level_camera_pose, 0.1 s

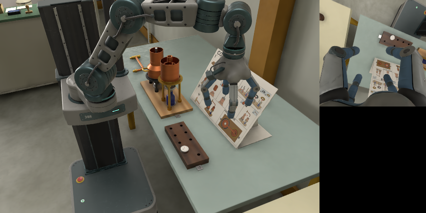R 195 492 670, 2 100 0, 7 0 100, 102, tips 0 -61 158, 61 0 157, 0 61 157, -60 0 158. Base. Camera 1534, -3 60 80, 100 4 0
R549623418502600500507500600102t500500500i500500500m500500500r500500500 B500500500

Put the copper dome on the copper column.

R549623418502600500507500600103 B529501560
